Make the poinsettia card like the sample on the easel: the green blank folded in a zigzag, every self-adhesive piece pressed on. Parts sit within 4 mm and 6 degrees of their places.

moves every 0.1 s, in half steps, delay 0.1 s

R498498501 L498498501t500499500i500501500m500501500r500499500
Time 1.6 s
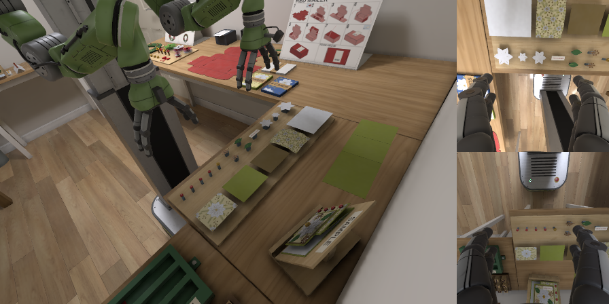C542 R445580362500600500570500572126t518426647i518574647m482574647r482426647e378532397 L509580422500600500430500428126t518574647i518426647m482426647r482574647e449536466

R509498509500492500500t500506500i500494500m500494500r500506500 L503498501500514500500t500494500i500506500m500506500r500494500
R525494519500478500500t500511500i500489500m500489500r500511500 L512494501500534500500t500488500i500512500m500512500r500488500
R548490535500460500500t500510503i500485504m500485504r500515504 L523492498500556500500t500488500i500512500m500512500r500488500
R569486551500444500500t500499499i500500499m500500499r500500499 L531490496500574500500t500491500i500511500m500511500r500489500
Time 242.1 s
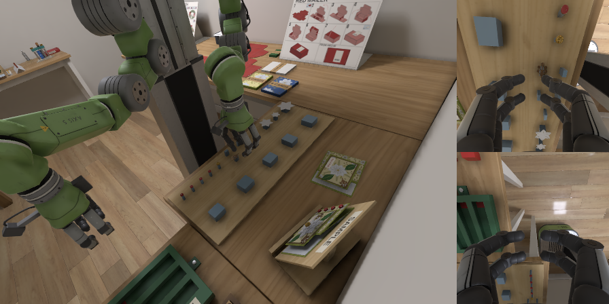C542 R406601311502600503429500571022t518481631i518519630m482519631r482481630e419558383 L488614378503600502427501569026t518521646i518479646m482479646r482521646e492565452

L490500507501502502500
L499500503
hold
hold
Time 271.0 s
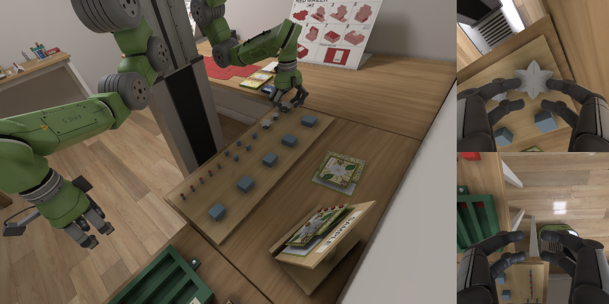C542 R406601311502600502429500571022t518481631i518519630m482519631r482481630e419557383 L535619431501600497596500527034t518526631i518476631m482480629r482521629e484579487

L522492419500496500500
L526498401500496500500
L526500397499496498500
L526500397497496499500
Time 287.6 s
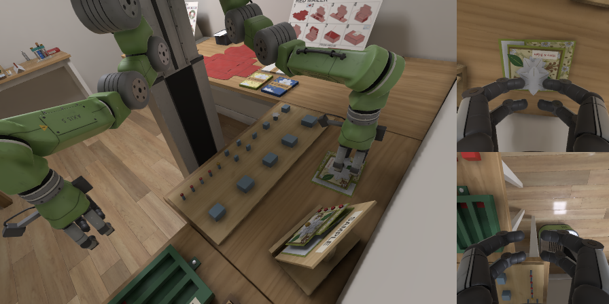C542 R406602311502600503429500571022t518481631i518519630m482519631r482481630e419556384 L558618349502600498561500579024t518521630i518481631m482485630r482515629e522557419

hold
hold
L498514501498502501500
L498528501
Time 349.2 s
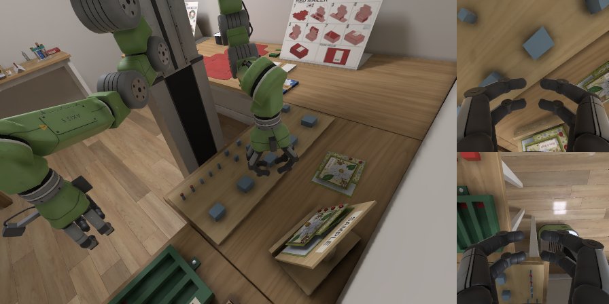C542 R406602311502600503429500570022t518481631i518519630m482519631r482481630e419556384 L505616352502600493600499507019t519518630i518483631m482482631r482517631e498569431

L394496491498504501500
L393496492500504500500
L393498492501504502500
L394496491499504503500
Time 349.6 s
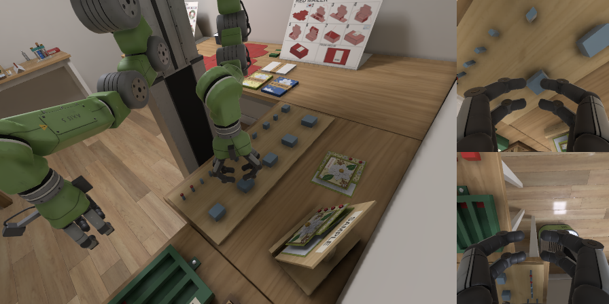C542 R406601311502600503429500571022t518481631i518519630m482519631r482481630e419556384 L482616349501600493600499504019t519518631i518483631m482482631r482517631e489567429

L394496491
L397498492500504500500
L411498493
L433496496499502503500
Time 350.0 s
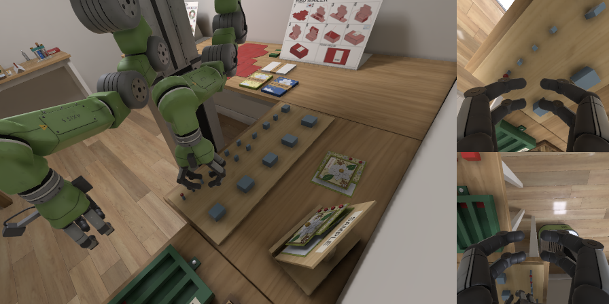C542 R406601311502600503429500571022t518481631i518519630m482519631r482481630e419556384 L459615347501600493600499502019t519518630i518483631m482482631r482517631e479563425

L462496499
L485498501
hold
hold
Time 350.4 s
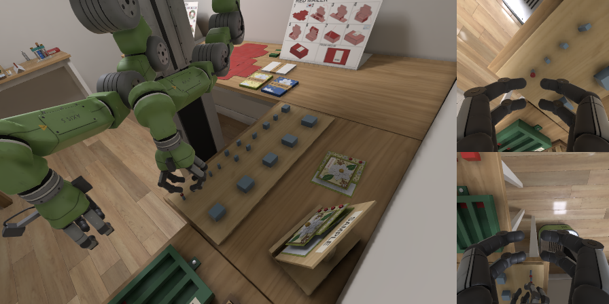C542 R406602311502600503429500571022t518481631i518519630m482519631r482481630e419556384 L449615346500600493600500501019t519518630i518483631m482482631r482517631e475561423

hold
L501512502
L500526500
L500530500499502498500
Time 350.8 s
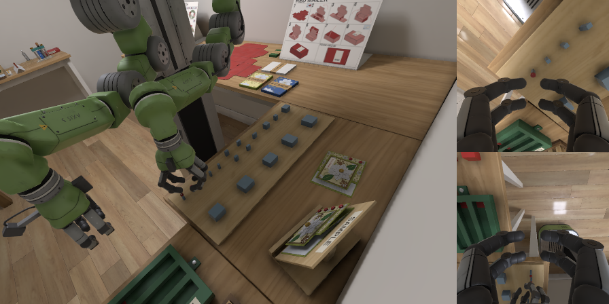C542 R406601311502600503429500571022t518481631i518519630m482519631r482481630e419556384 L449616346500600493600500501019t519518630i518483631m482482631r482517631e475562423

L503526501
L501514502
L501504502
hold
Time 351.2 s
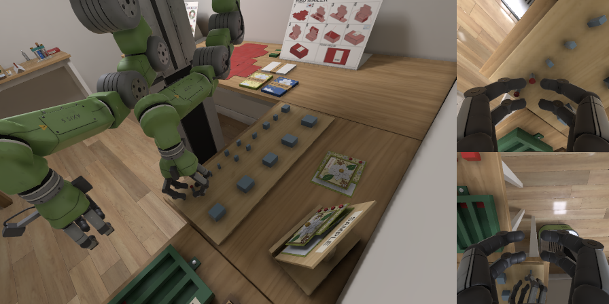C542 R406602311502600503429500571022t518481631i518519630m482519631r482481630e419556384 L449622345501600493600499500019t519518630i518483631m482482631r482517631e475563422

L500500504
Lt500496500i500503500m500503500r500497500
Lt500494500i500505500m500505500r500495500
Li500505500m500505500r500495500
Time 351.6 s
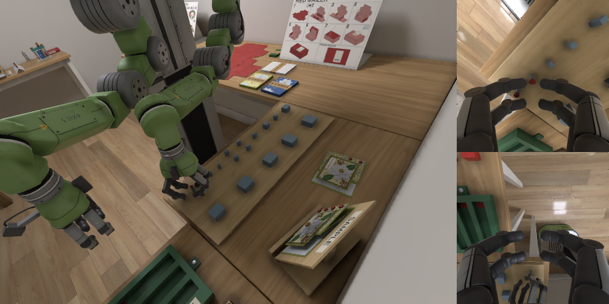C542 R406601311502600503429500571022t518481631i518519630m482519631r482481630e419556384 L449622345501600493600499500016t519516631i518484631m482483631r482516631e475563423

Lt500496500i500505500m500505500r500495500
Lt500497500i500505500m500506500r500495500
Li500505500r500495500
Lt500497500i500500499m500506500r500495500
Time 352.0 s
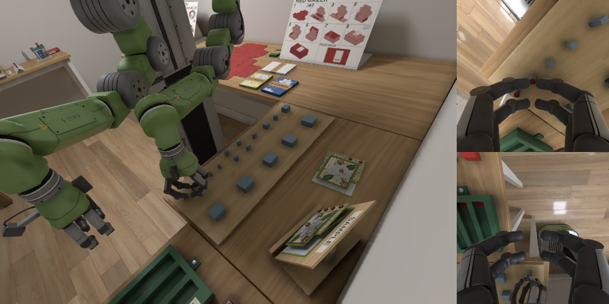C542 R406601311502600503429500571022t518481631i518519630m482519631r482481630e419556384 L449622345500600493600500500006t519511631i518489631m482490631r482510631e475563423

Lt500501500m500506500r500495500
Lt500499499i500504498m500502498r500498498
Lt500498498i500507497m500504496r500496497
hold
Lt500497498i500508497m500504497
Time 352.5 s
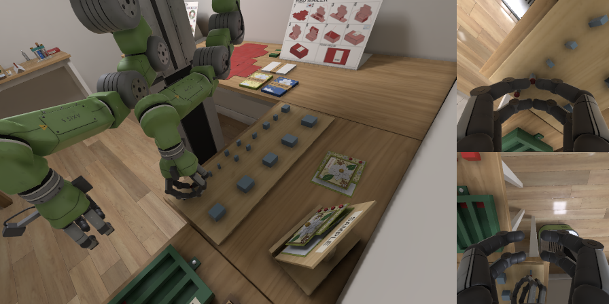C542 R406602311502600503429500571022t518481631i518519630m482519631r482481630e419556384 L449622345500600493600500500005t519510630i518489630m482493630r482507630e475563423

Lm500504498r500496498
Li500507497
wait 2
L501498502
L501496502
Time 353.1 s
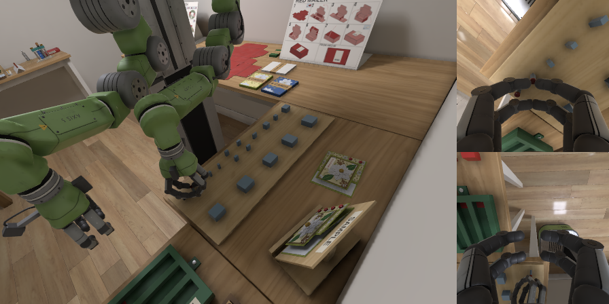C542 R406602311502600503429500571022t518481631i518519630m482519631r482481630e419556384 L449622345501600493600499500004t519510630i518489631m482494630r482506630e475563423

L501492502
L502490504t500496498i500508496m500505497r500495497
L509478504
L521470507e511502504
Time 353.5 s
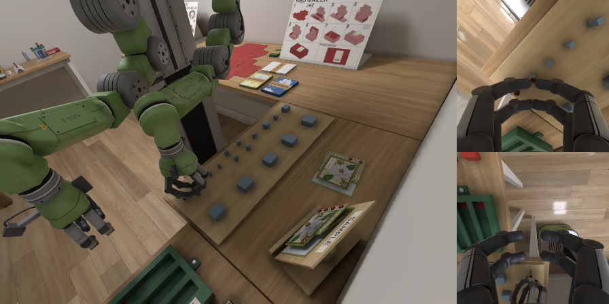C542 R406602311502600503429500570022t518481631i518519630m482519631r482481630e419556384 L449621345501600493600499500004t519510630i518490631m482494630r482506630e475563423

L555478510498498501500e527512513
L589492516500496500500e540520522
L604498519500496500500e546522524
L608500519500496500500
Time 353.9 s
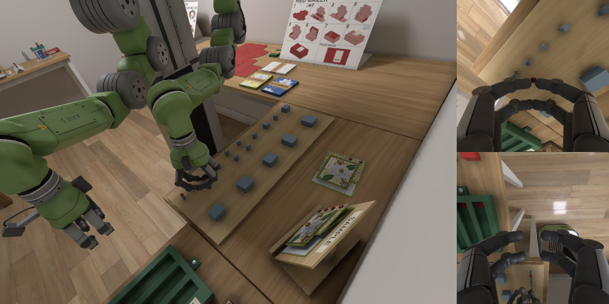C542 R406601311503600503429500571022t518481631i518519630m482519631r482481630e419556384 L461617347500600492600500501004t519510631i518490631m482494629r482506629e480565426

L608500519
L606500518499496498500
L606502518499496498500
L606500518
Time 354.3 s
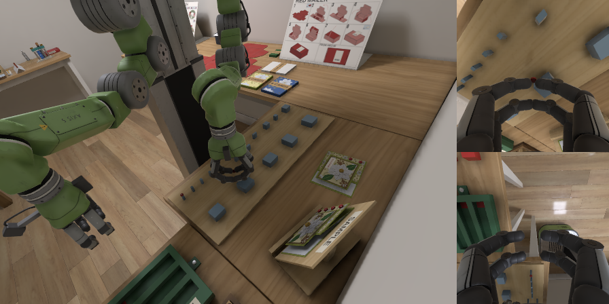C542 R406601311503600503429500571022t518481631i518519630m482519631r482481630e419556384 L484617351500600492600500504004t519510631i518490631m482494629r482506629e490569431

L608500519500496500500
L608500519499496498500
L607500520499496498500
L606500518
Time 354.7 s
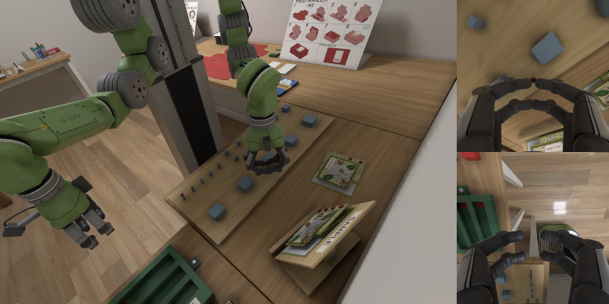C542 R406601311503600503429500571022t518481631i518519630m482519631r482481630e419556384 L507617354500600491600500506004t519510631i518490631m482494629r482506629e499571435

L606500518499496498500
L608498519
L608498519499496498500
L607500520497496499500
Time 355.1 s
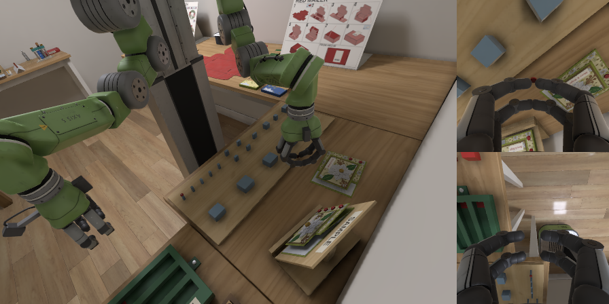C542 R406602311503600503429500571022t518481631i518519630m482519631r482481630e419556384 L531617358500600491600500509004t519510631i518490631m482494629r482506629e507571435

L606500518497496499500
L598500517
L579498514499498498500
L555498510
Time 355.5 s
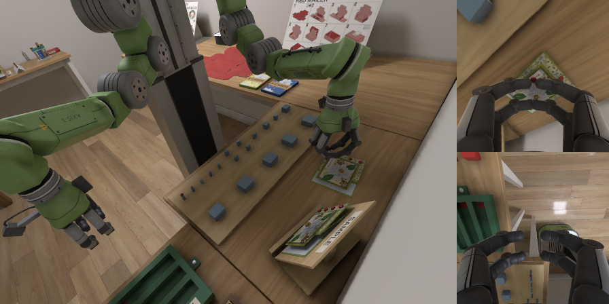C542 R406601311503600502429500571022t518481631i518519630m482519631r482481630e419556384 L553618361500599490599501511004t519510631i518490631m482494629r482506629e517569434

L527498509
L507498505
hold
hold
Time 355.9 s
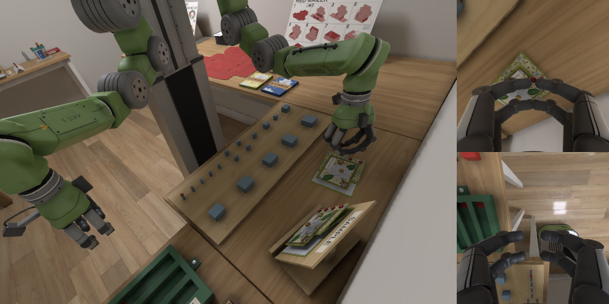C542 R406601311502600503429500571022t518481631i518519630m482519631r482481630e419556384 L561618362501599490599500512004t519510631i518490631m482494629r482506629e520568434

L500514500500498500500
L500530500
L500534500
L500530500
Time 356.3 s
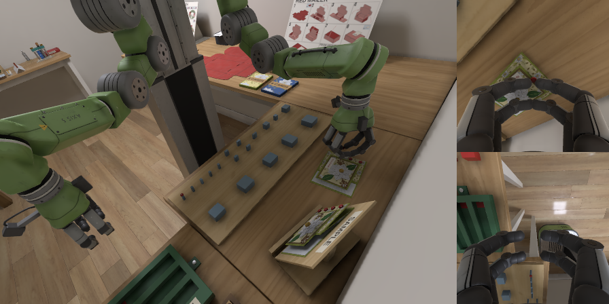C542 R406602311502600503429500571022t518481631i518519630m482519631r482481630e419556384 L561621362501599490599500512004t519510631i518490631m482494629r482506629e520569434

L498524501
L499520503t500497498i500506497m500504498r500497498
L499510503t500499499i500502499m500501499r500499499
Lt500501500i500499500m500499500r500501500
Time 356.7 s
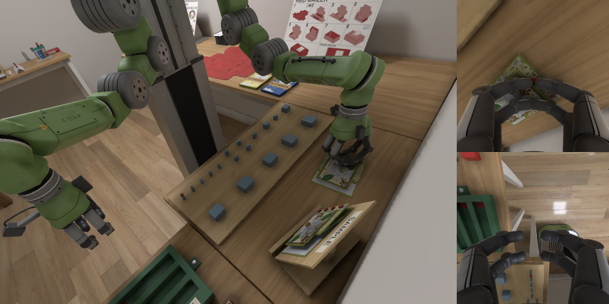C542 R406601311502600503429500571022t518481631i518519630m482519631r482481630e419556384 L561627362501599490599500512004t519510631i518490631m482494629r482506629e520571434

Lt500502500i500498500r500501500
Lt500503500i500497500m500498500r500502500
Lt500506500i500494500m500493500r500507500
Lm500492501r500508501
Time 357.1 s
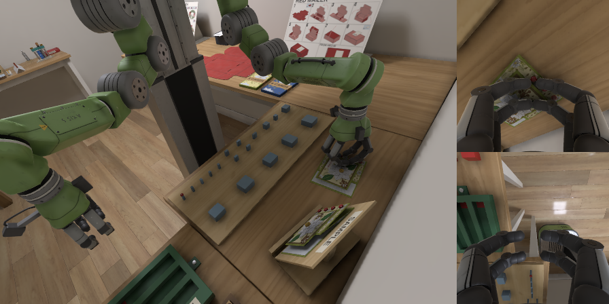C542 R406602311502600503429500571022t518481631i518519630m482519631r482481630e419556384 L561627362501599490599500512007t519512631i518489631m482493630r482508630e520571434

Lt500503500i500496500m500493501r500507501
Lm500496501
Lm500498500r500502500
hold
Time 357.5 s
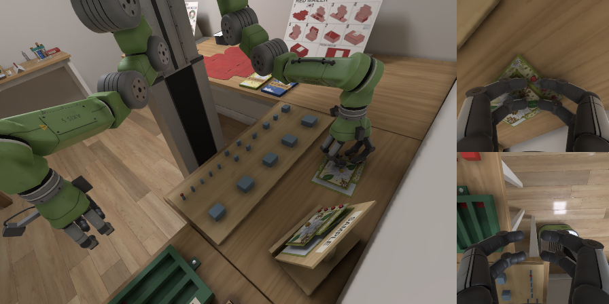C542 R406601311502600503429500571022t518481631i518519630m482519631r482481630e419556384 L561627362501599490599500513017t519517631i518484631m482484630r482516630e520571434

Lm500499500r500501500
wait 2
L501496502
L501494502
L500492504497500499500
hold
L500496504497500499500
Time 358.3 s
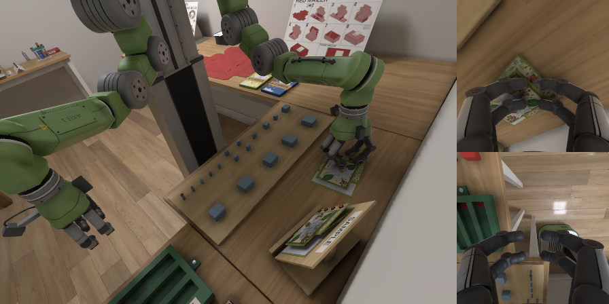C542 R406602311502600503429500571022t518481631i518519630m482519631r482481630e419556384 L561626362501599489599500513017t519517631i518484631m482484630r482516630e520571434

hold
Lt500494500i500505500m500505500r500495500
hold
Li500505500
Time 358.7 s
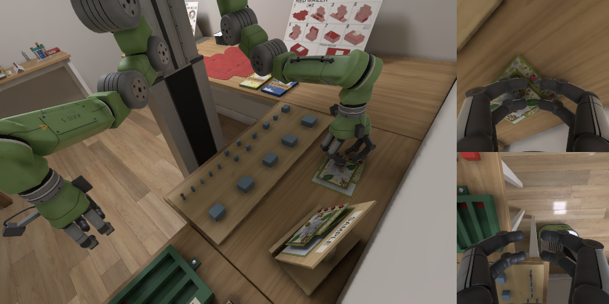C542 R406601311502600503429500571022t518481631i518519630m482519631r482481630e419556384 L561626362502599488599500513015t519516631i518484631m482484630r482516630e519572435

Lt500497500i500505500m500505500r500495500
Lt500497500i500505500m500505500r500495500
Lt500497500i500505500m500505500
Lt500496500i500505500m500505500r500495500
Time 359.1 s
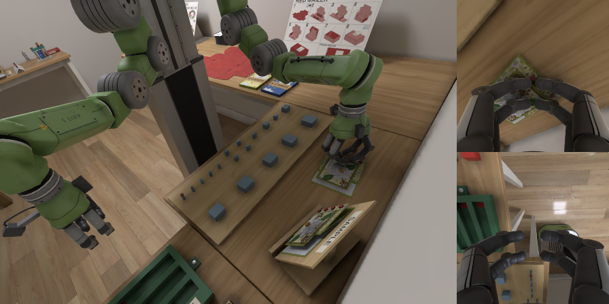C542 R406601311502600503429500571022t518481631i518519630m482519631r482481630e419556384 L561626362502599488599500513003t519510631i518491631m482490631r482510630e519572435

Lt500496500m500504500r500496500
Lt500500499i500501499m500501499r500499499
Lt500498498i500505497m500504497r500496497
L501500502m500505497
Lt500496498i500506497m500506497r500495497
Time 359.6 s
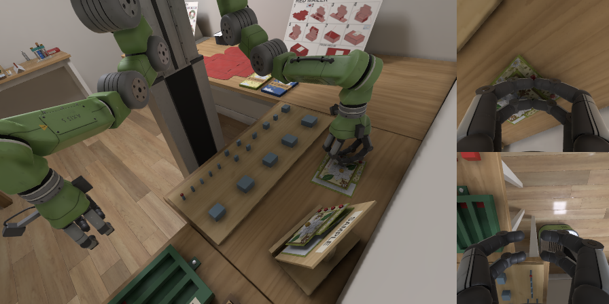C542 R406602311502600503429500571022t518481631i518519630m482519631r482481630e419556384 L561626362502599488599500513000t519507630i518494631m482494630r482507630e519572435

L499502503t500497499i500504498m500504499r500496499
L499508503
L497514504t500498499
L497516504m500504498
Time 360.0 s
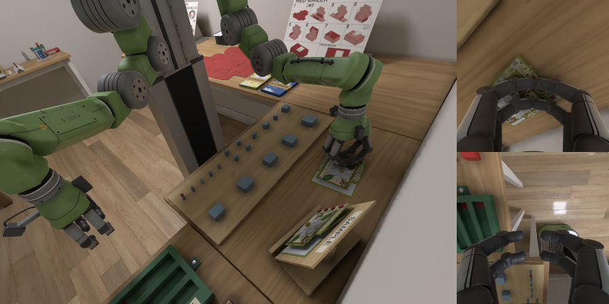C542 R406601311502600503429500571022t518481631i518519630m482519631r482481630e419556384 L561627362502599488599500513000t519507630i518495630m482494631r482506631e519572435

L497518504t500496498i500507497m500507496r500493496
hold
hold
L498512505
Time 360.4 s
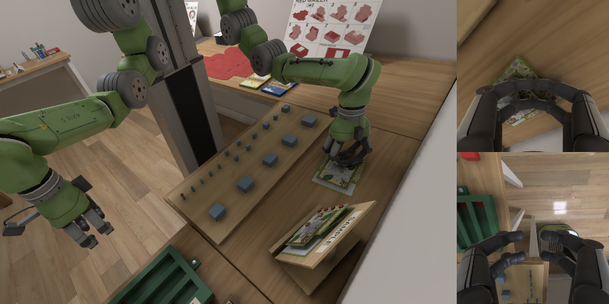C542 R406601311503600502429500570022t518481631i518519630m482519631r482481630e419556383 L561628362502599488599499513000t519507629i518495629m482494631r482506631e519572435

L498506505
L500504504
L500500504
L499496503
